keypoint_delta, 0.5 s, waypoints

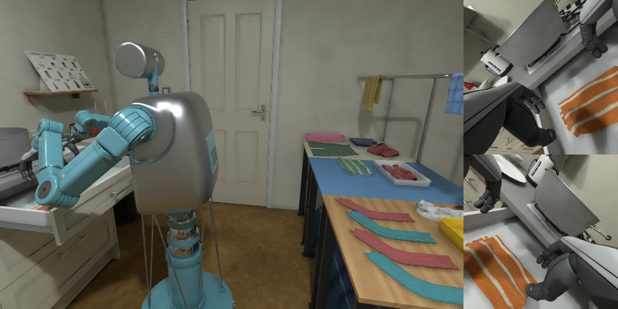R -749 374 1109, 2 100 -1, -100 2 7, 45, tips 15 17 124, 21 77 126, 4 77 125. L -762 375 929, 1 100 0, 100 -1 -7, 45, tips 15 -17 124, 21 -76 125, 4 -77 125. Base. Camera 1322, 0 29 96, 100 0 0

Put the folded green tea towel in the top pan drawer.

R501500500504499499495499500t500500500i500500500m500500500 L501500500504499499495499500t500500500i500500500m500500500 B442467636
